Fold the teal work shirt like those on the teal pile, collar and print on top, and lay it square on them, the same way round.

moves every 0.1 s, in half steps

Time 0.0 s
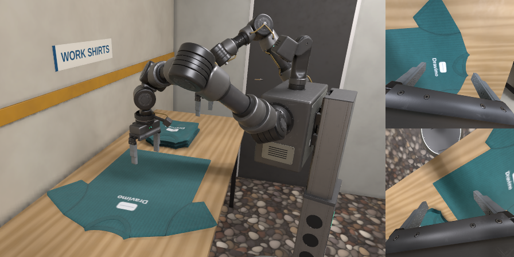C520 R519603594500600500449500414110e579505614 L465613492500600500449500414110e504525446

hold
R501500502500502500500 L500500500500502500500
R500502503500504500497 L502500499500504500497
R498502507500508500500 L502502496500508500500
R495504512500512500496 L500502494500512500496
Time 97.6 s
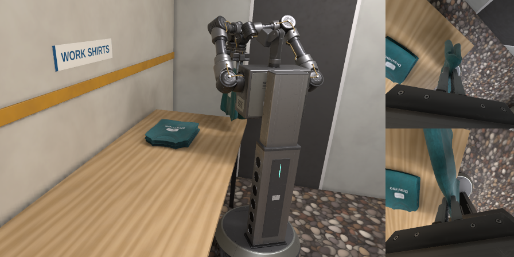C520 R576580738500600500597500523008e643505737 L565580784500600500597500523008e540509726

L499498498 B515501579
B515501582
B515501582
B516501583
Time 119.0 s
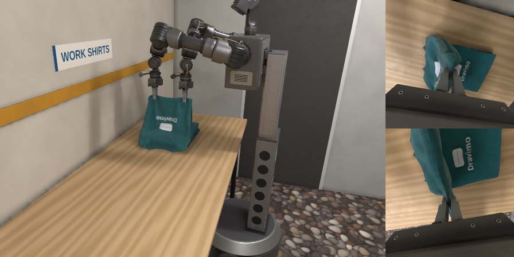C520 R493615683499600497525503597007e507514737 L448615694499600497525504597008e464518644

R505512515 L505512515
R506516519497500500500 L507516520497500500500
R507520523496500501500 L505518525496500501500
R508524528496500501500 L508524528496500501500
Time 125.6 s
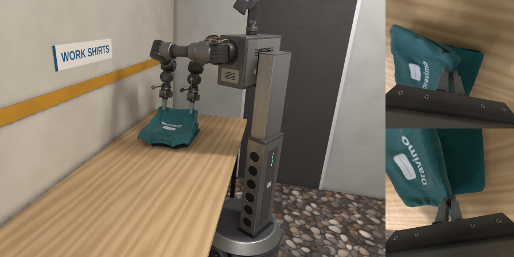C520 R503644718494597478528522593007e536539774 L458644731493597479527522594008e455543695

R490500477498492501500 L490500467500492500500 B500500486
R490498479498494501500 L491500468500494500500 B500500488
R493498482500494500500 L491500471500494500500 B500500489
R496500483500494500500 L492500475500494500500 B500500491
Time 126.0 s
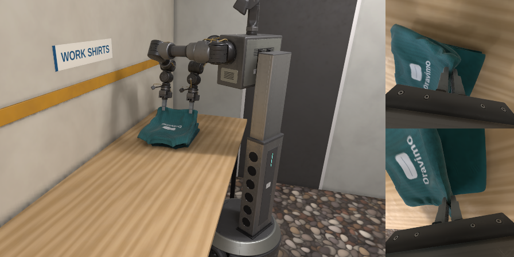C520 R503643717494597478526523594007e538539772 L457644729494597479526522594008e452543695

R495500485 L492498478 B500500493
R495500488500496500500 L494498481499496498500 B500500495
R497500490 L494500484 B500500497
R498500491 L497500490500498500500
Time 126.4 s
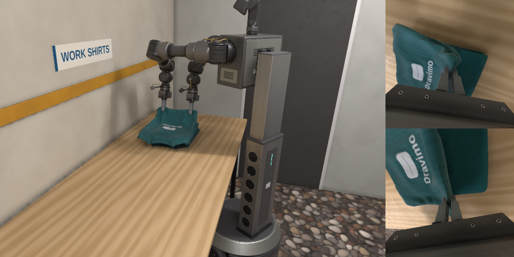C520 R502644716494597478525522594007e539540770 L457644727495597478525522594008e450543694

R498500494500498500500 L498500491e497490497
R499500496 L498498494500498500500e499490498
L499498496e499496498
R500498497 L500500497e499502498
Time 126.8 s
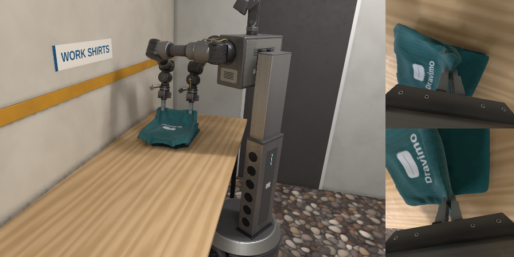C520 R502644715495597478524522594007e539540769 L456643726495597478524522594008e450541693

hold
hold
hold
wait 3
R501502502 L501500502
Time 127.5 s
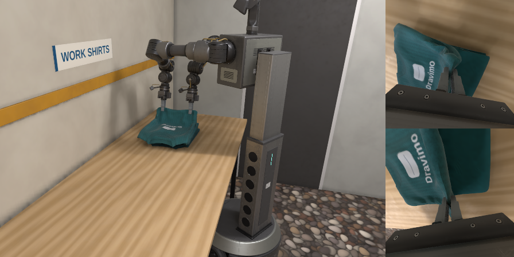C520 R502644715495597478524522594007e538539768 L456644726495597478524522594008e450542693

R503502503498500501500e502512511 L501502504
R502506506e507522518 L504506507498500501500
R503508510496500501500e510522523 L503508510
R504512517e513524528 L506512516496500501500
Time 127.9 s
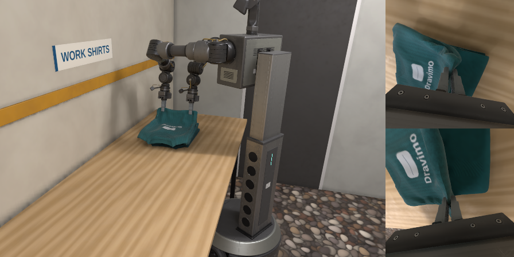C520 R502645716494597477524524594007e540543771 L457645727494597478524523594008e451543694

R507514520496500501500e513530531 L506514519496500501500
R505516522496500501500e517532533 L507516520494500502500
R507518523494500502500 L507518523494500502500
R507520523494500502500 L508520525494500502500
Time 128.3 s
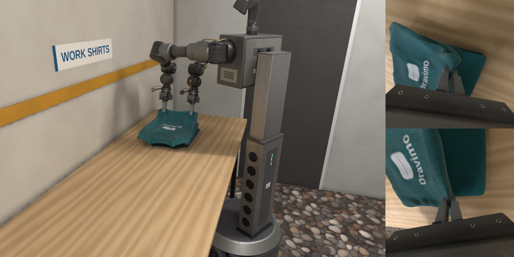C520 R503648720493596474524527593007e543548778 L458648732493596474524527593008e455546701

R510520523494500502500 L508520525494500502500
R507518523494500502500 L507518523494500502500
R508518525493500501500 L507518523496500501500
R507520523493500501500 L507518523496500501500
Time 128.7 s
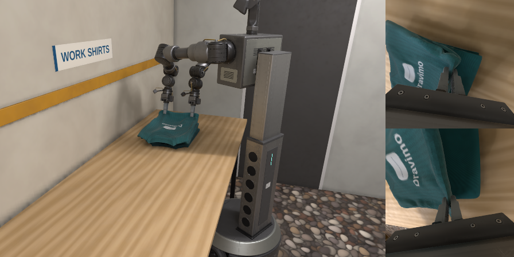C520 R505652725492595470524531592007e546552783 L459652736492595470523531592008e462550709

R507520523494500502500 L508520522494500502500
R507520520494500502500 L508522522494500502500
R508520522494500502500 L507520523494500502500
R507522520493500501500 L505520522494500502500
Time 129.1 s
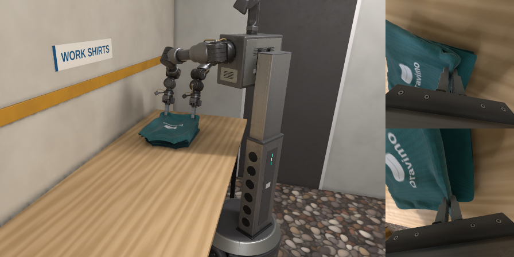C520 R506656729491594466523535591007e550556788 L461656741491594466523535591008e470555716

R507522520 L504522520494500502500
R506520519496500501500 L506522519496500501500
R504518520494500502500 L504518517496500501500
R504516517 L505516515496500501500
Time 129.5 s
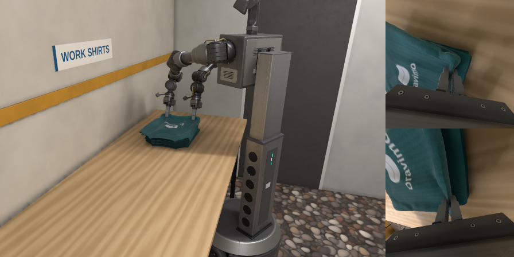C520 R507661733490592462523539589007e553559791 L461661745491592462522539589008e480561723

R505512512496500501500 L503512513
R504508507 L502508509498502501500
R501506504 L500504506
L503502503
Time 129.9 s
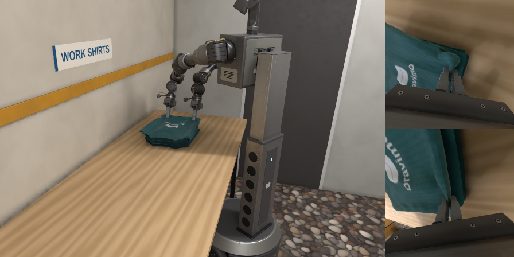C520 R508662735490591460523541588007e555561793 L462662747490592461523540589008e486565726

hold
hold
hold
hold
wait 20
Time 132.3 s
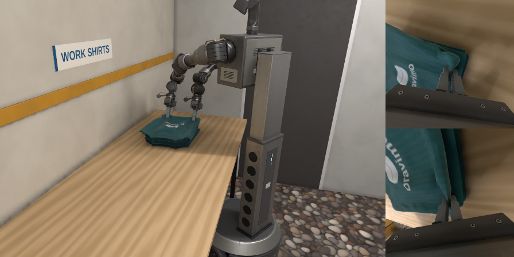C520 R508662735490591461523541589007e555561793 L462662747490592461523540589008e486565726

R499496496500500500523 L498496494500498500522
R498492491 L497492490499498498500
R498492491
hold
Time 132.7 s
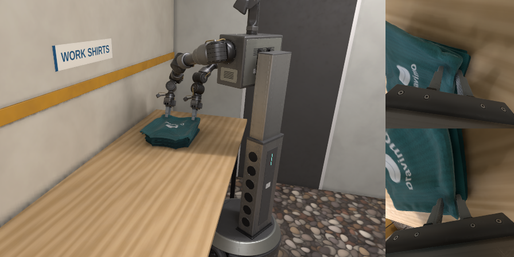C520 R507661734490591461523541589030e554561792 L462662746491591460522541589030e484564725

hold
L500498500
R501500502 L501498502
R501500504503500500500 L501498504
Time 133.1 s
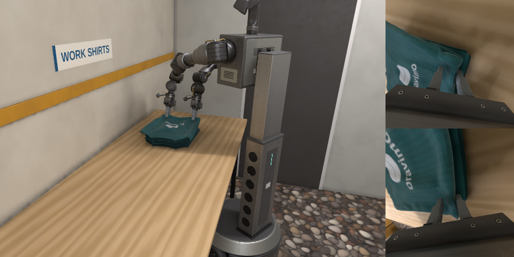C520 R507661734490591461523541589030e554561792 L462661746491591460522541589030e484564725

R503500510 L502500509503500500500
R505498515504500499500 L505500515504500499500
R505498522506500498500 L506498519507500499500
R505498525509500498500 L508498525509500498500
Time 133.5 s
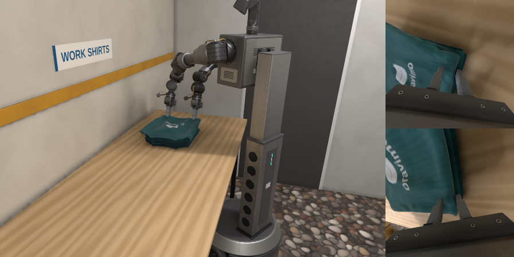C520 R508661738491593464523537590030e554559793 L463661749491593464523537590030e484564725

R508498528511500498500 L508498530511500498500
R509498532515500495500 L509498535515500495500
R510496539519500494500 L508496538519500494500
R510492539522500495500 L508492538522500495500
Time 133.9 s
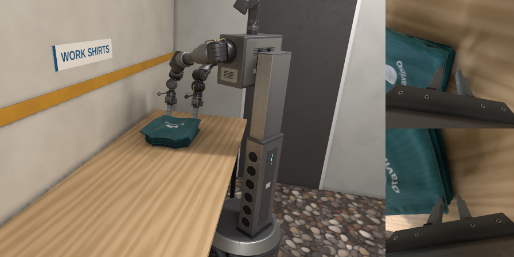C520 R510660745493597475524526594030e553556793 L464661756494596474524527593030e482561724

R507484533522500495500 L507484533522500495500
R506476526519500494504 L506476529519500494504
R506466519515500495500 L506466519516500497500
R505458512513500497508 L505458512513500497508
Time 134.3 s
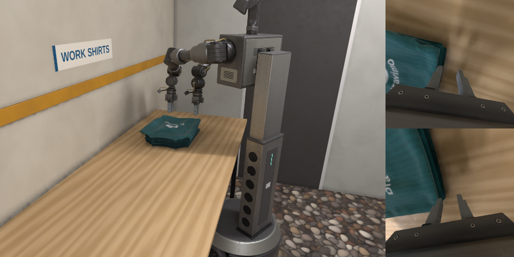C520 R511655750497599487525514596038e551549791 L466655761496599487524514596038e473556719

R503454503510500497500e485452486 L503454503510500497500
R502454493507500499505 L500454494507500496505
R501454486506500498500 L500454487504500499500
R500454484504500499504 L500454484504500499504
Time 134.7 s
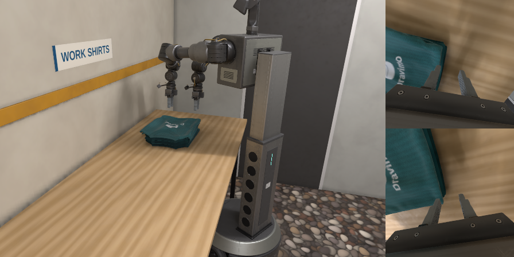C520 R512645748498600492525508597047e549540789 L466646760498600492524509597047e465548713

R500454484504500499500 L501454483504500499500
R500454484504500499505 L500454482503498497505
R500454482 L498454483503500497500
R499454480503498497504 L500454482504500499504
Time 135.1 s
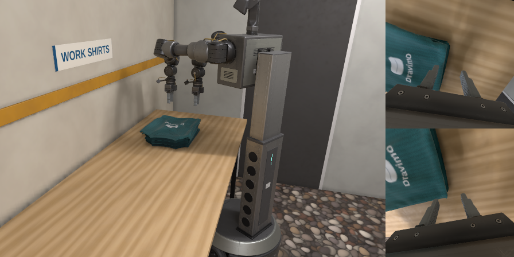C520 R511636745498600495525506597056e547533787 L466636757499600495524506597056e459542707

R499456480503500497500 L499454480e478460474
R497456479504500499505 L499454480502500499505e482454476
R499456480 L499454480503500497500e482456473
R499454480503500500504 L499456480503500497504e482466470
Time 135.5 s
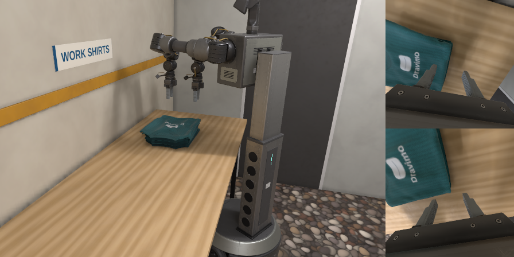C520 R511627741499600497525503597065e546526783 L465626752500600497524503597065e455533701

R498458483504500499500 L498458483503500500500
R500464482 L498464483503500500503e489470475
R498464486 L498464486e490466477
R500472487502500499504 L500472487
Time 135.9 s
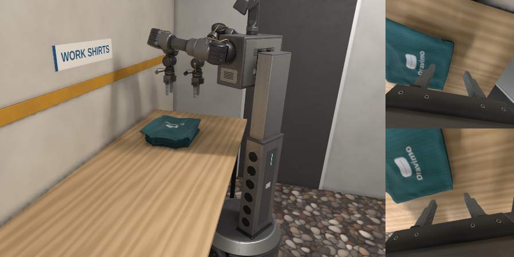C520 R511619737500600499525501597069e545520780 L465619749499600499524501597068e452527696

R499478490 L501478492502500499500
R499482493 L499482493
R499488496 L499488493
R500492497 L500492497
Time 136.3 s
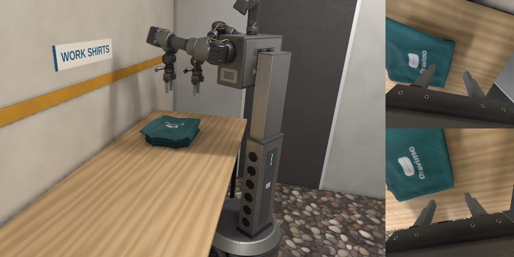C520 R510616736500600500525500597069e545517778 L465616748500600500524500597068e451524693

hold
hold
hold
hold
hold
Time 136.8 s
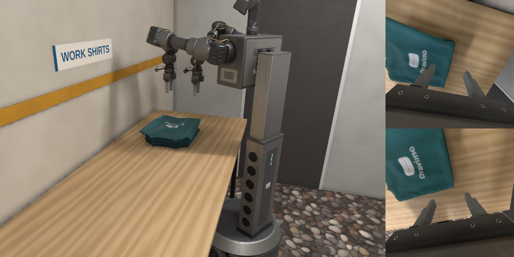C520 R511616736500600500525500597069e545517778 L465616748500600500524500597068e451524693

L499500496
R501500502 L499500490
R504498505 L496500480
R507498505 L491502471500498500500
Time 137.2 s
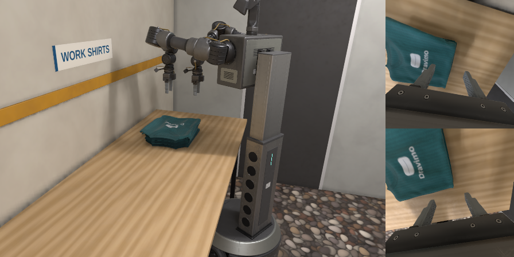C520 R511616737500600499525501597069e545517778 L464616745500600500524500597068e450524691

R508498506 L489502459
R508498506502500499503 L486504449500498500500
R512496508 L484504438500498500500
R515496508 L480504428500496500503
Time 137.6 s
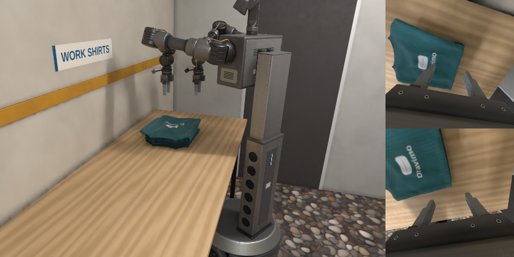C520 R513615738500600500525500597072e546516780 L461617734500600500522500597068e446524682

R516496513 L479506420500496500500
R516496513 L479506418500496500503e478498422
R517496514 L478506416500496500500
R517496514 L477504415500496500500
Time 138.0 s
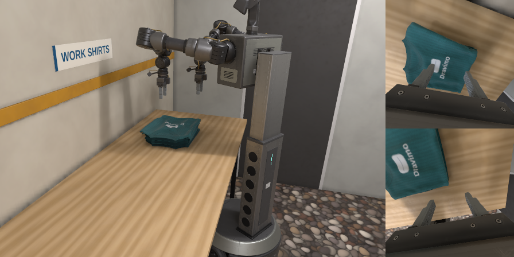C520 R516614741500600500525500597072e548515783 L456618717500600500519500598072e441525666

R517496514 L476506413499496498500
R516494513501500502503 L477506412499496498500
R518496511 L478506413500496500503
R516496513 L478506416500496500500
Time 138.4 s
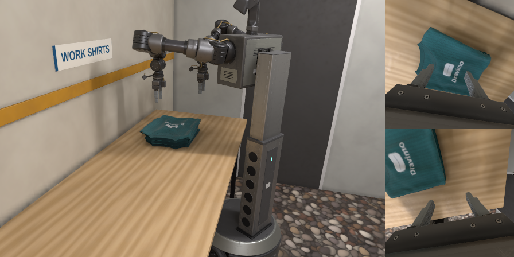C520 R520614743500600501525499597075e550514786 L451619699500600500517500599075e439527647

R517494514 L478506416500496500500
R517494514e512488514 L477506415498496501500e511506412
R517496514e512488514 L477506415498496501500e515506413
R517496514 L477506415500496500500e520510412
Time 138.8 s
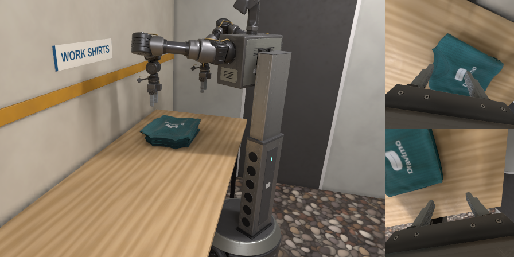C520 R523613746500600501525500597075e553512789 L447620682500600500514500599075e441528629

R517496514500500500503 L478506413500496500503
R516496513 L477504415500496500500
R517496514 L477506415500496500500
R519496513 L478506416498496501500
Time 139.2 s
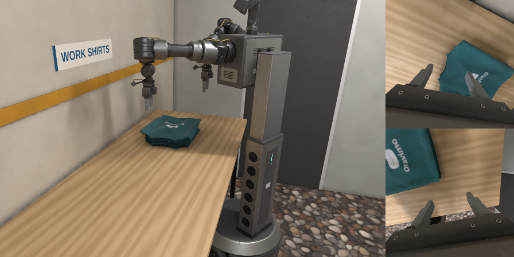C520 R526612749500600501524500597078e556511792 L442622664500600501511499599078e447532610

R517496514 L478506419498496501500
R515496511 L479504426500496500500
R512496511 L482504433500496500500
R511496509 L486504444
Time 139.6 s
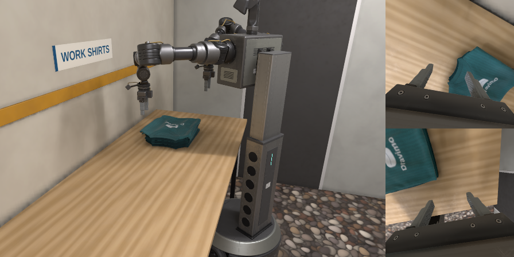C520 R529611751500600501525500597078e558510795 L438623649500600501509499600078e454537596

R509498508 L488504455
R508498506 L490502467500498500500
L493500477
R503500503 L497500487
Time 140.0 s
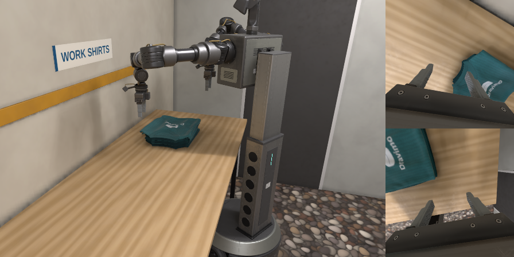C520 R531611752500600501525500597078e559510796 L436623643500600501508499600078e458539590

R501500502 L499500493
hold
L500500500
hold
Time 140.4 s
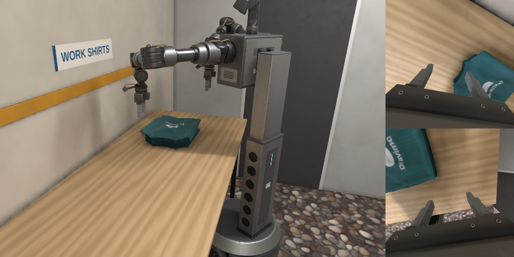C520 R531611752500600501525500597078e559510797 L436623642500600501508499600078e459539589

hold
hold
hold
hold
